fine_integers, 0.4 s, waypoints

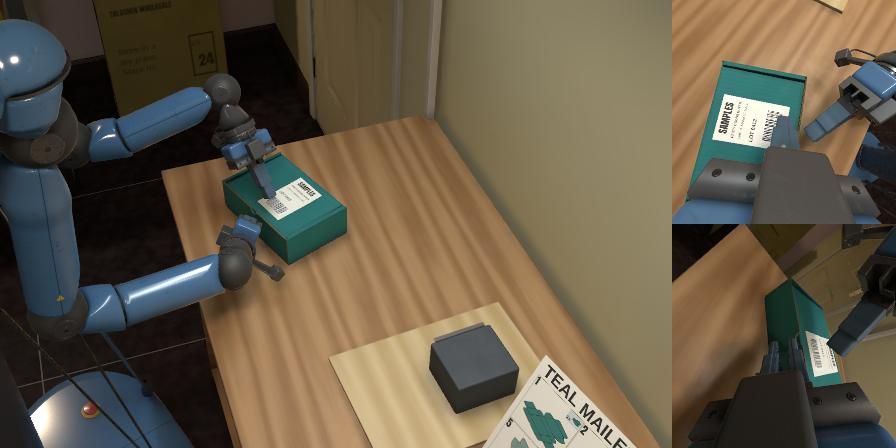R 464 -82 63, 56 73 -39, 54 3 84, 13. L 524 -75 119, 6 -57 -82, -100 -5 -4, 0. Base. Camera -157 -1283 1331, 42 59 -69, 81 -59 -2
46354,-8185,6300,12877,21585,16551,1330,52446,-7497,11893,19273,-18540,6425,0,0,0,0

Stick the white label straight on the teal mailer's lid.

44378,-10122,9748,12934,21559,16501,4030,53620,-3294,15995,19230,-18604,6356,4000,6,-1,-1
